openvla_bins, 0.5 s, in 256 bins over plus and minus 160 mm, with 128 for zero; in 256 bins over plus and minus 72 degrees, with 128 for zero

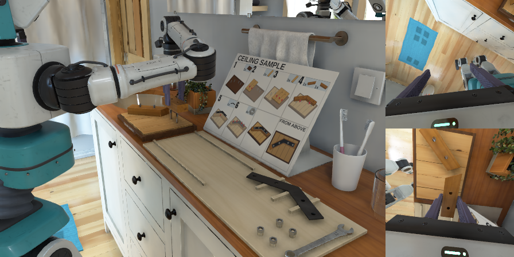R -65 -100 1180, 2 94 35, 87 -18 46, 43. L -646 -216 1184, 2 93 36, 90 14 -40, 128. Base. Camera 439, -1 -93 -36

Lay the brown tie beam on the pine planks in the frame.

124 132 142 128 128 128 66 128 128 128 128 128 128 255 128 128 128
